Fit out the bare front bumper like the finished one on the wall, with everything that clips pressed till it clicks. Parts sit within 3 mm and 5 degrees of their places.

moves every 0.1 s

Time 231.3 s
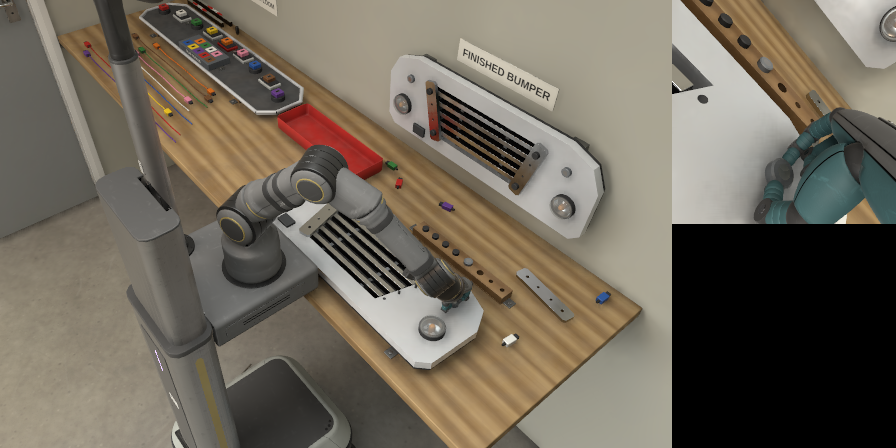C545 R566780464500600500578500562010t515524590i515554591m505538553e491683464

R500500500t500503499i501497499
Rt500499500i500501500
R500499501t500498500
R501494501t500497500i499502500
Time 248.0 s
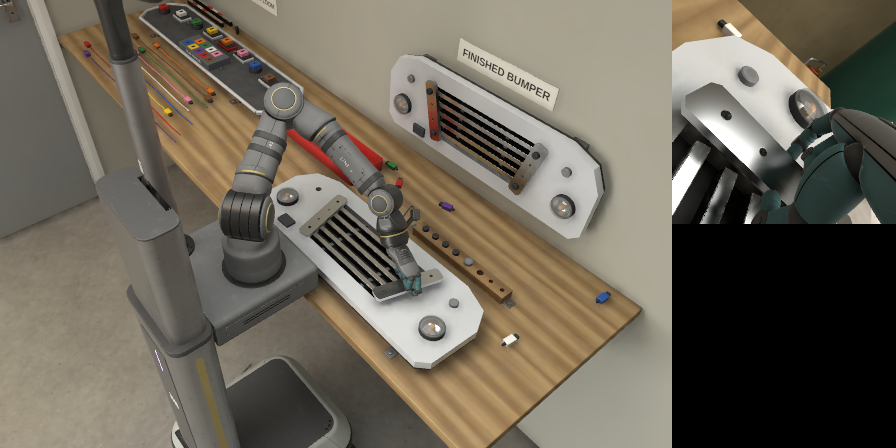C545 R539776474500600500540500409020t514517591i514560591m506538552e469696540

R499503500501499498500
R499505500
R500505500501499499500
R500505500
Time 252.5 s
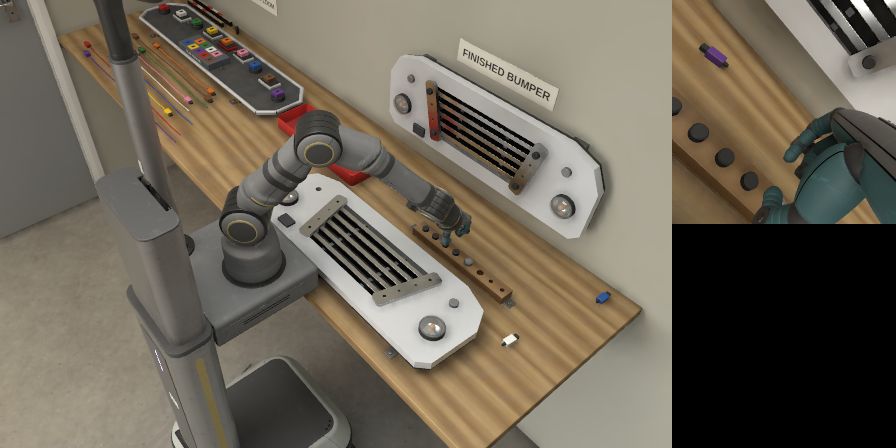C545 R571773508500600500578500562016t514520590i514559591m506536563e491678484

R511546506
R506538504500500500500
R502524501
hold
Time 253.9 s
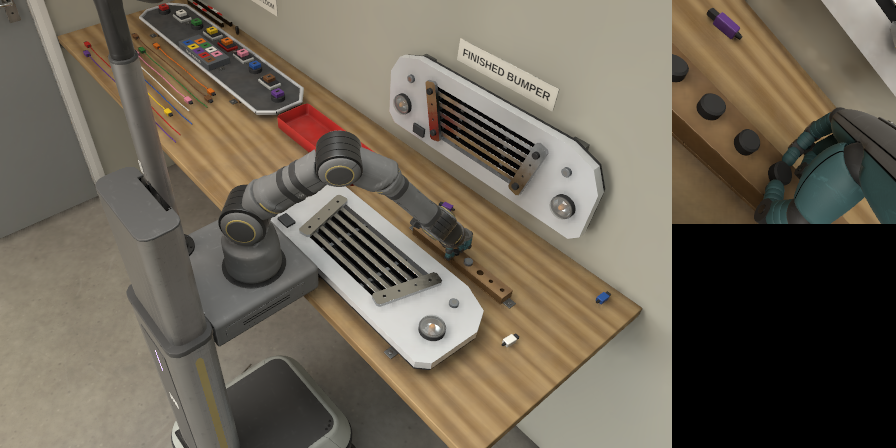C545 R574787510500600500578500562008t515524590i515554591m506536563e500687481

Rt499497501i500496501
Rt500501500i500498500m500500499
Rt500505498i500496498m500500497
Rt501509496i501494496
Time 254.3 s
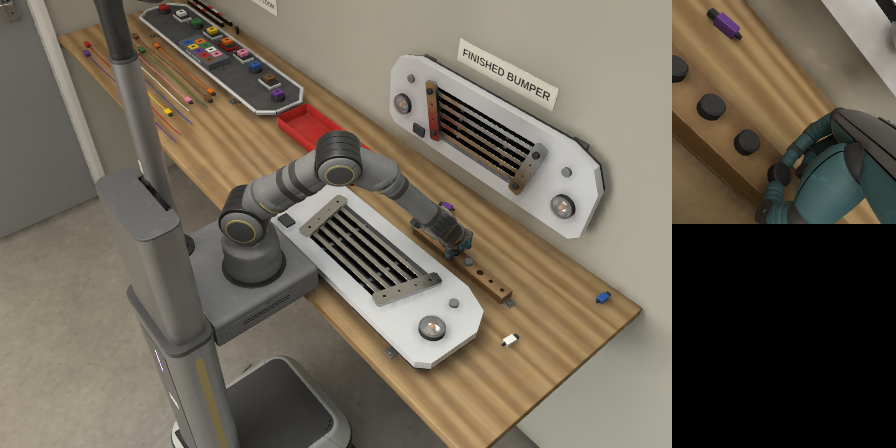C545 R574787510500600500578500562007t514524590i515552591m506536562e500687481

R500496500i501494497m500500497
R500486500t501509497i501492497m500500497
R500470500t501508497
R498454499t501507498i501493498m500500497
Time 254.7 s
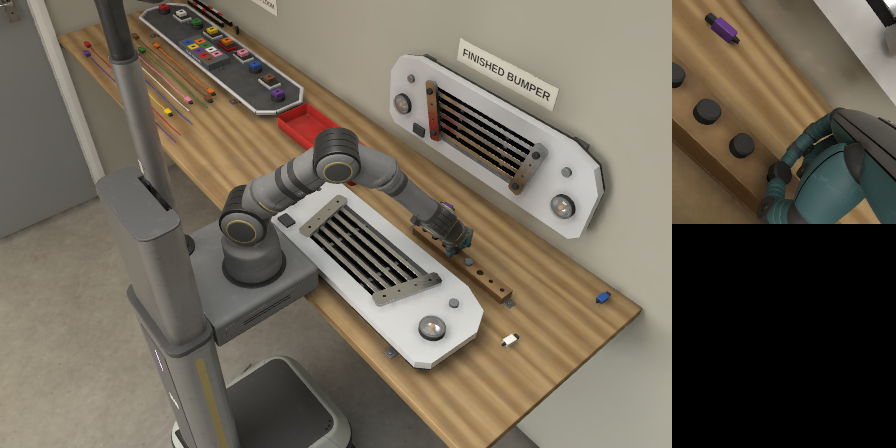C545 R574784510500600500578500563006t515526590i515552591m506536558e498685482

R489447491t501504499i501496499
R475450478t501503499i501497499m500500497
R462463467i501496498
R455479461t500505498m500500498
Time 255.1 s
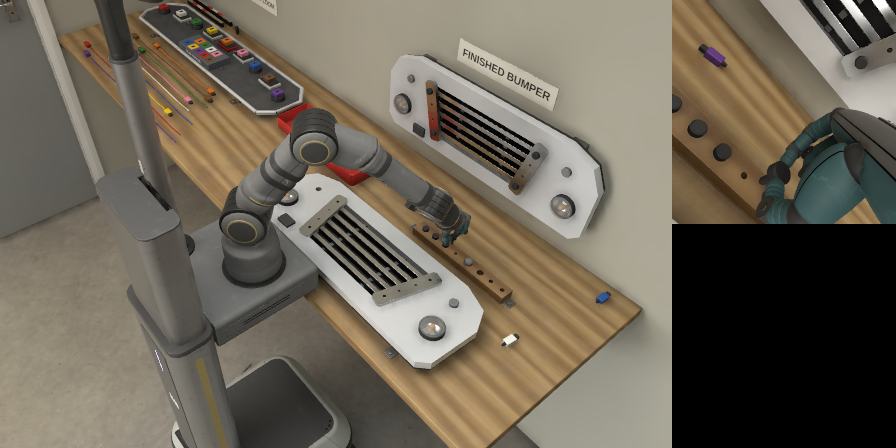C545 R568768504501600500578500562006t515525590i515552592m506536555e486675483

R458491464t500506498i501494497m500501498
R466498471t500507497
R477501480t501508497i501493497
Rt501506497m500501499
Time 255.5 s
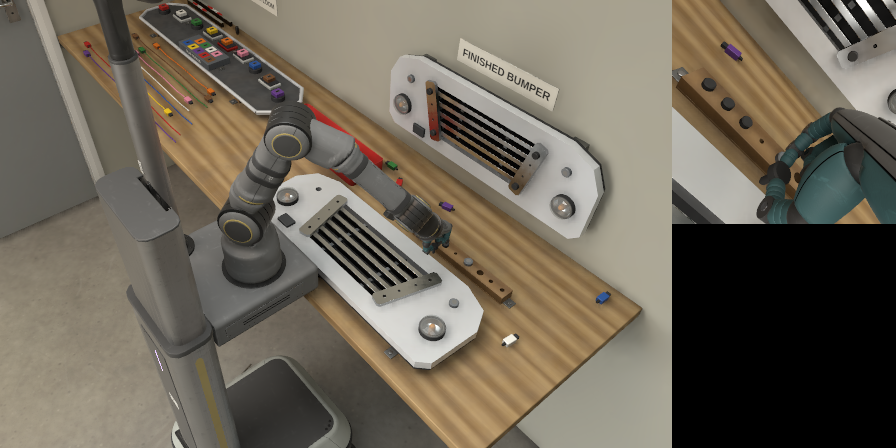C545 R557766495501600500578499562006t515526590i515552591m506537553e477669480

Rt501503498i500496498
R499500499t500503499
Rt500503499i500497499
Rm500500501
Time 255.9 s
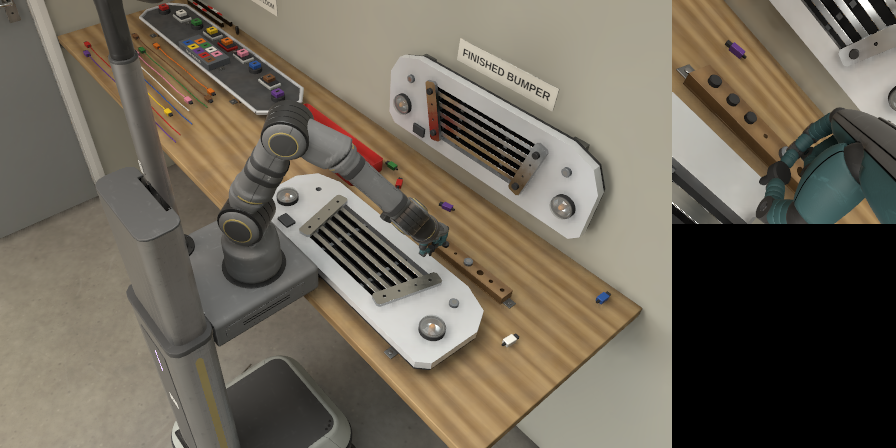C545 R554766493500600500578500562007t515525590i515551591m506538553e476669480

B499500500
B491500500
R500500500 B477499500
B462498499
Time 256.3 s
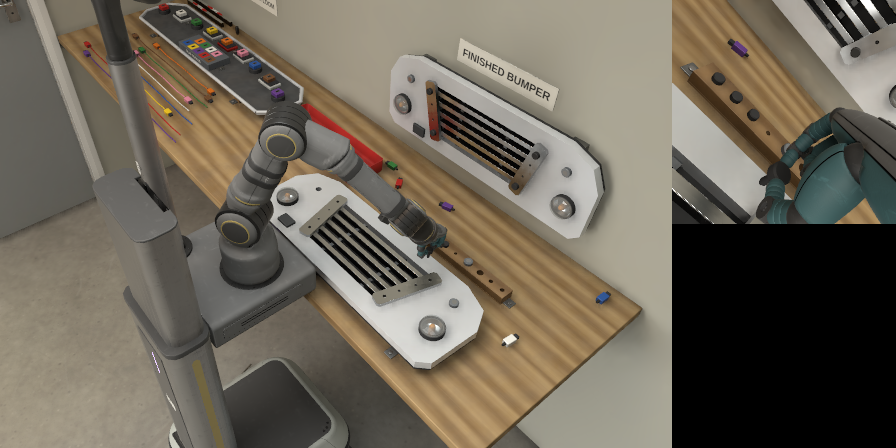C545 R552766491500600500578500562007t515525590i515552592m506538553e473669478

B451498499
B444498499
B444498499
B450498499
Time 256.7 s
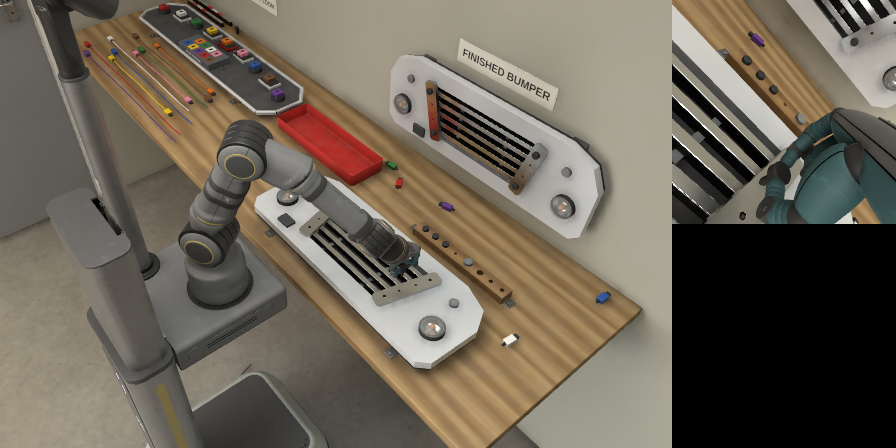C545 R534766475500600500578500562007t515525590i515552592m506538553e456669463

B461498500
B475499500
hold
hold
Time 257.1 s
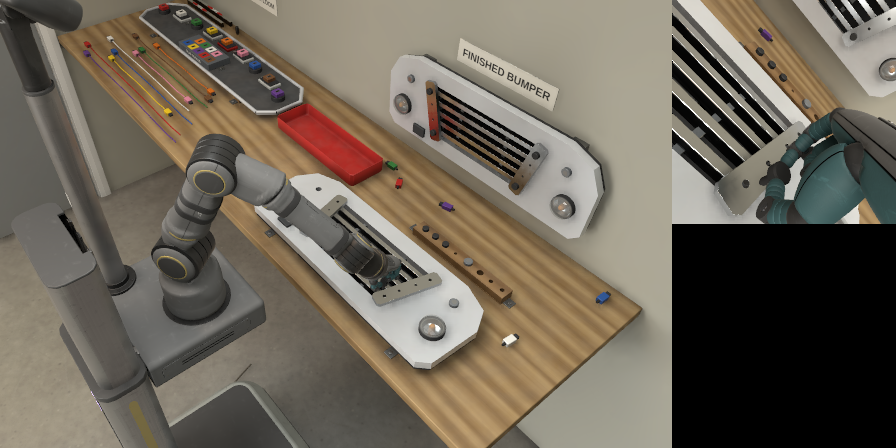C545 R525766467500600500578500562007t515525590i515552592m506538553e447669456

hold
hold
hold
hold
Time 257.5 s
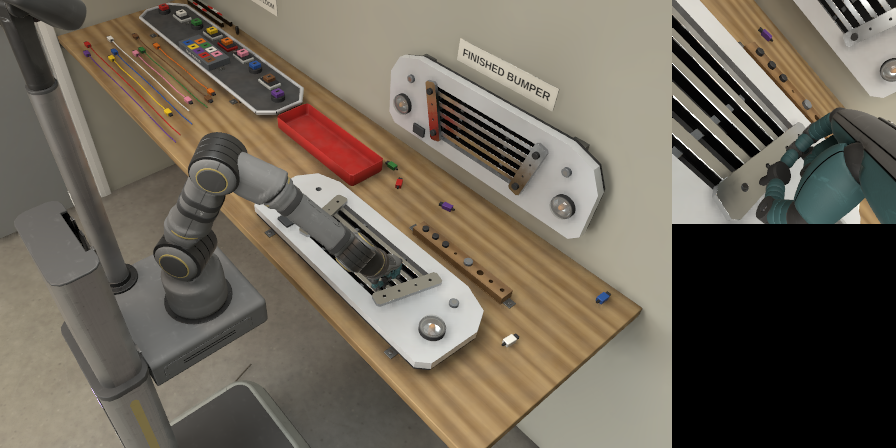C545 R526766468500600500578500562007t515525590i515552592m506538553e447669456

hold
R502507501
R503514502
R503514502
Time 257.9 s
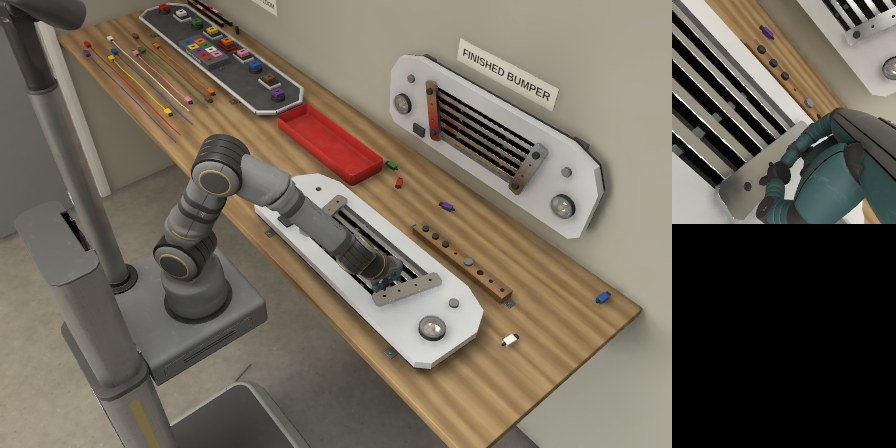C545 R526768468500600500578500562007t515525590i515552592m506538553e448670455

hold
hold
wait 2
R500501500
R501503500
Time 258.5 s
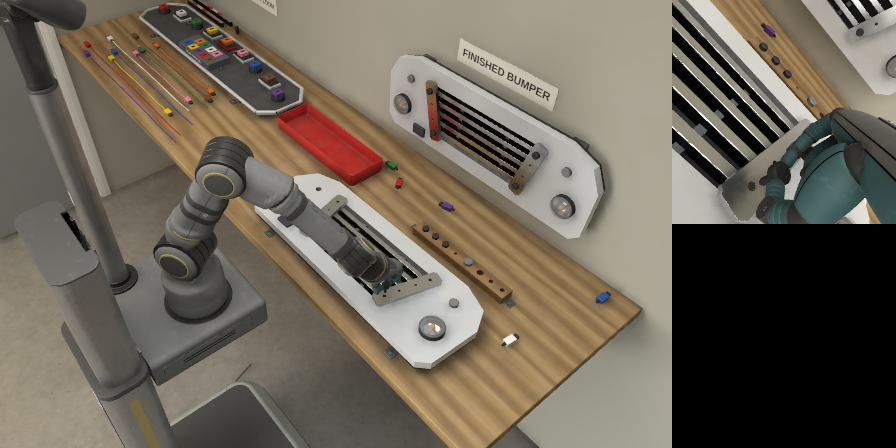C545 R526770469500600500578500562007t515525590i515552592m506538553e450671455

R501505500i501496497
R501506501
R500506501
R500507500
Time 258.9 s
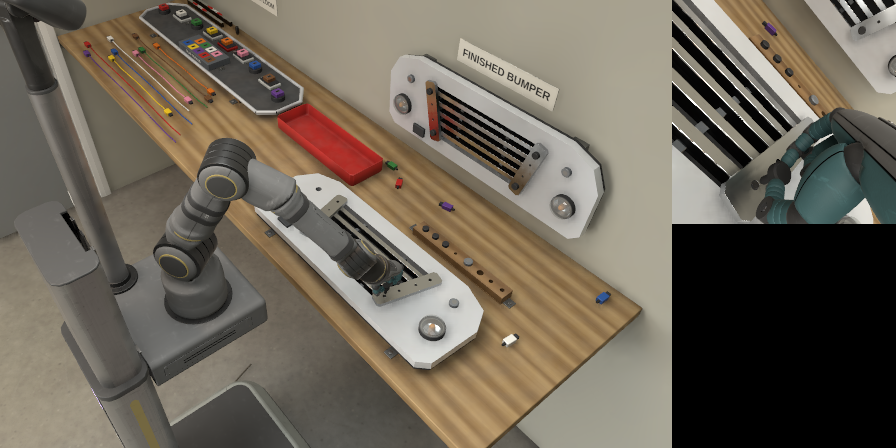C545 R527772469500600500578500562007t515525590i515551591m506538553e451671454

R500507500
R501506500
R501505500
R500505500
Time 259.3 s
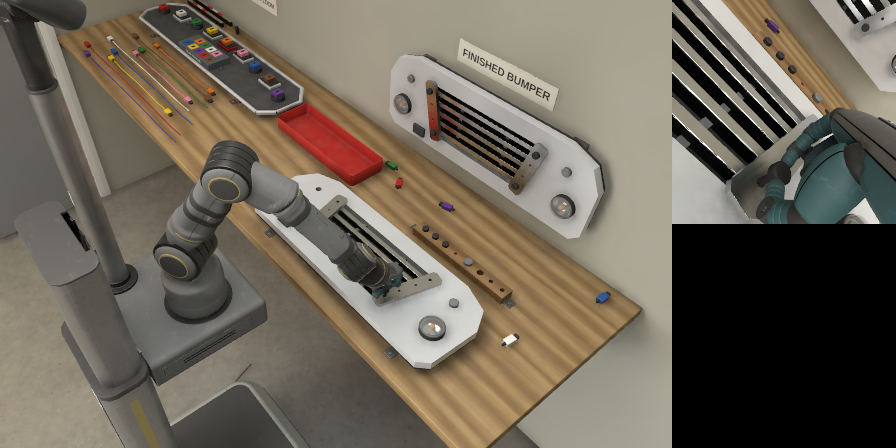C545 R527774469500600500578500562007t515525590i515551591m506538553e452672454

R500506500
R500507500
R500507500
R500506500
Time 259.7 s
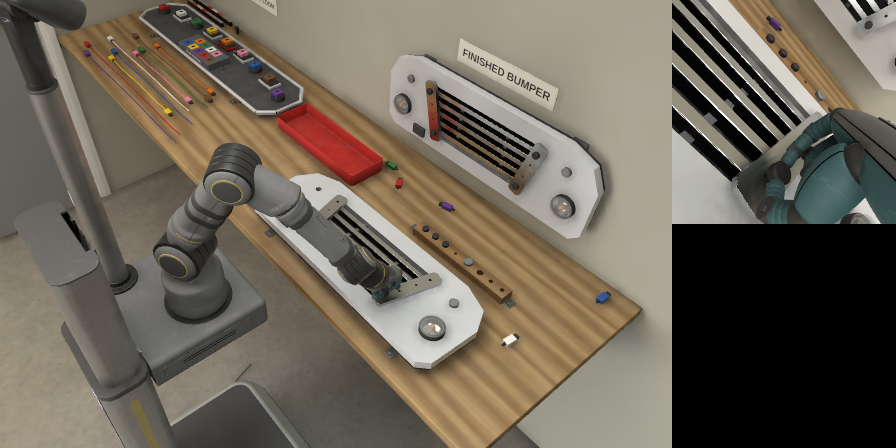C545 R526776468500600500578500562007t515525590i515551590m506538553e454673453

R500506500
R500506500
R501506500
hold
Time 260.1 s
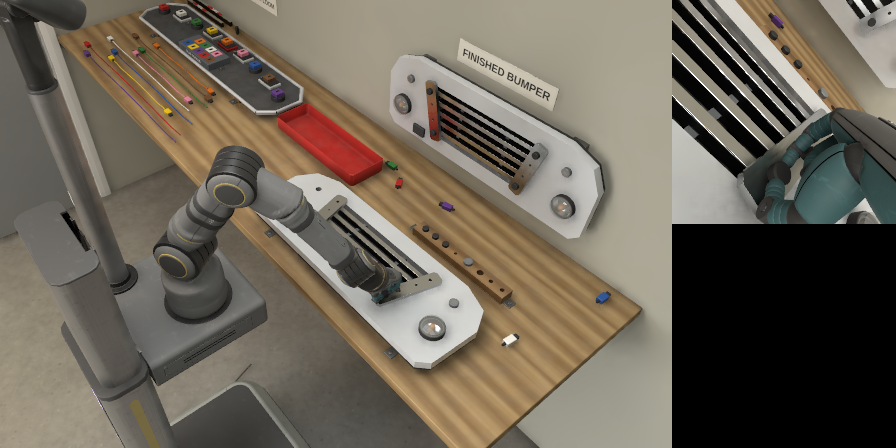C545 R526778468500600500578500562007t515525590i515551590m506538553e455674452

hold
Rt501504499i500496499
Rt501505499
Rt501506498i501495498m500500499
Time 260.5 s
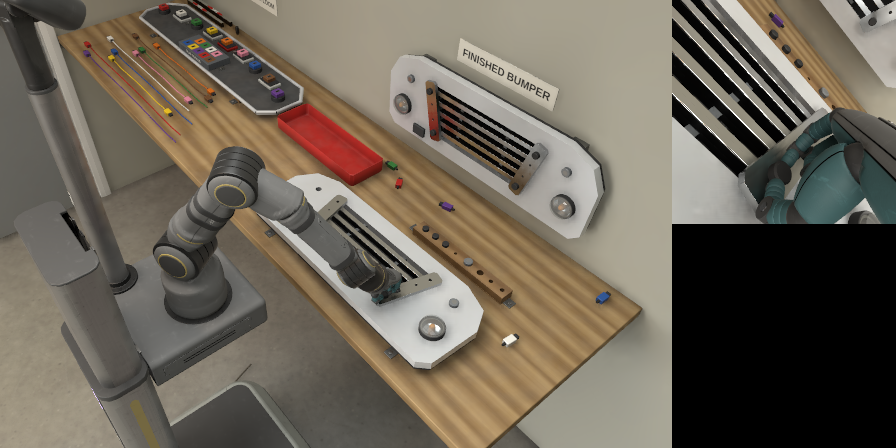C545 R526778468500600500578500562007t515525590i515551591m506538553e455674452

Rt501505498i501496498
R500500500t500502499i500498499m500500499
Rt500499500i500501500m500500501
Rt500498500m500500501
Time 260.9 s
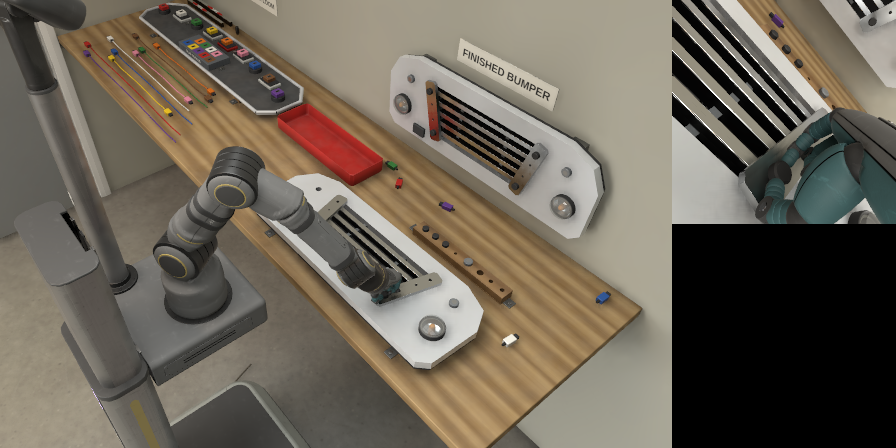C545 R526778468500600500578500562008t515525590i515552591m506538553e455674452

R501499501t500497500i500502500
R501494501i500502500
R501489501t499498500
R503488504i499502500m500499502
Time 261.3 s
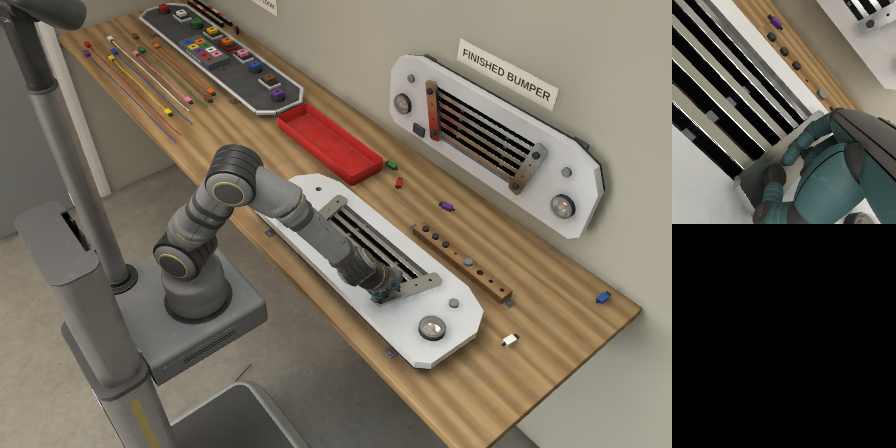C545 R527776469500600500578500562012t515522590i515554591m506538554e454673452

R506491507m500499504
R509496509i500502501m500499506
R509499509m500499506
R506502507i500501501m500500505
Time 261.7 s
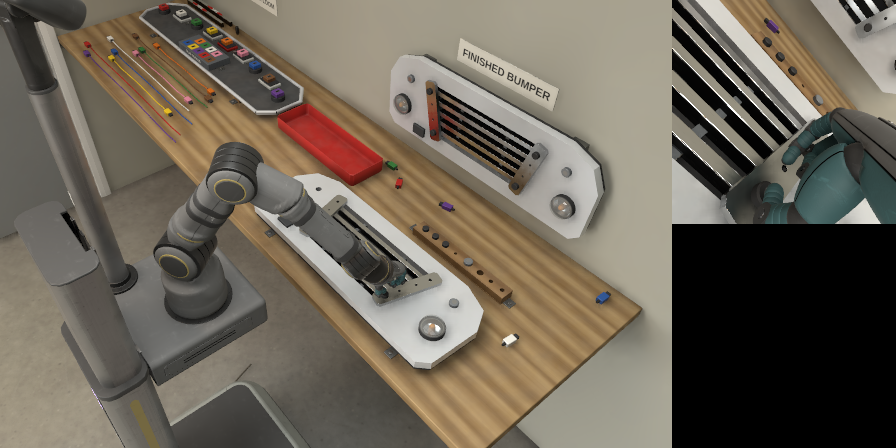C545 R529775471500600500578500562012t514522590i515556591m506536560e454673454

R503505504
R501506502t500500501
R501507500
R501506500
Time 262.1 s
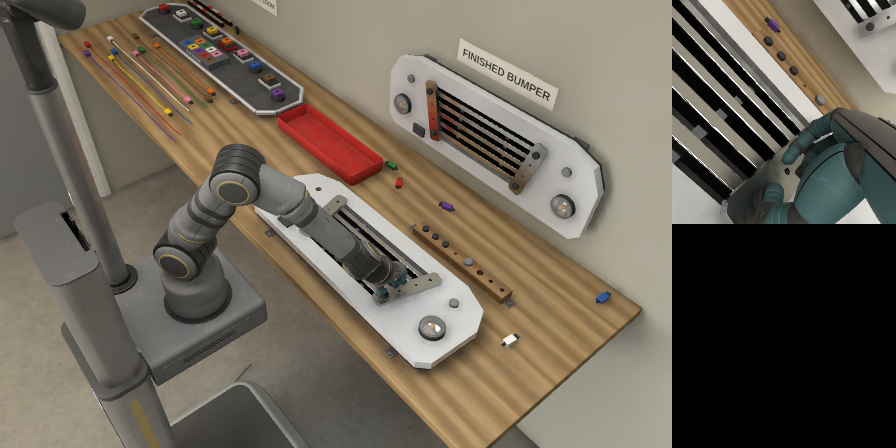C545 R529776472500600500578500562012t514522590i515557592m506537562e455674454

R501508500t500500501
R501510500
R501511501
R502513501t500499503
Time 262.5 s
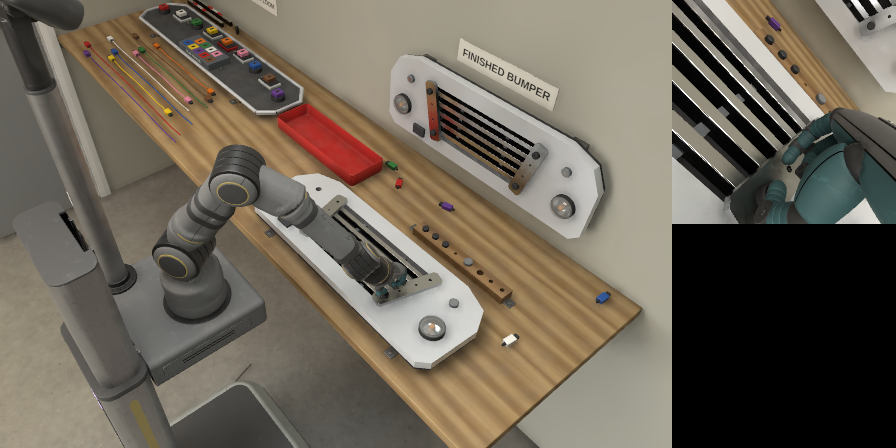C545 R529776471500600499578500562010t514524588i515557592m506537562e456674454

R502514501
Rt500497505
hold
Rt500496506
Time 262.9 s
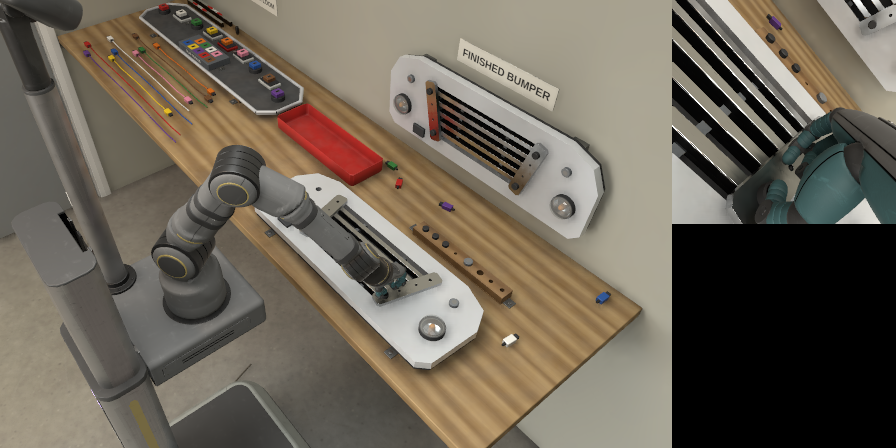C545 R529777471500600499578500562010t514524587i515557592m506537562e456674454

Rt500496507
Rt500495507
Rt500495508
R503507501t500494508
R503495501
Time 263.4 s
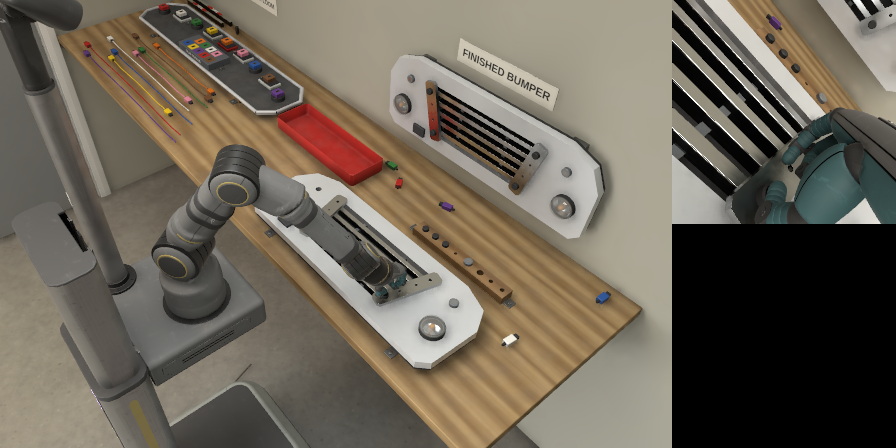C545 R529776472500600499579501562011t514523588i515557592m506537562e456674454

R509484508501501500500t500491508i499503500
R518473521501503500500t500491506
R531471538501506499500t500494502
R543479554501509500500t500502497
